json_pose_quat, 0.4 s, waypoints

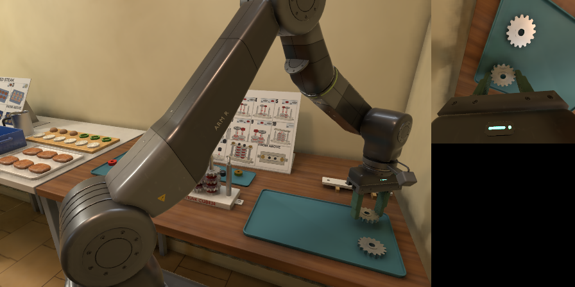R 490 -401 40, 0 0 -100, -51 86 0, 54. Base. Camera -153 -271 443, 85 37 -37, 40 -92 -1
{"arm": {"position": [0.490, -0.401, 0.040], "rotation": [0.001, -0.267, 0.964, -0.002], "gripper": 0.054}, "base": [0.000, 0.000, 0.000]}

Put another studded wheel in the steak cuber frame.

{"arm": {"position": [0.481, -0.262, 0.112], "rotation": [0.000, -0.415, 0.910, 0.001], "gripper": 0.043}}
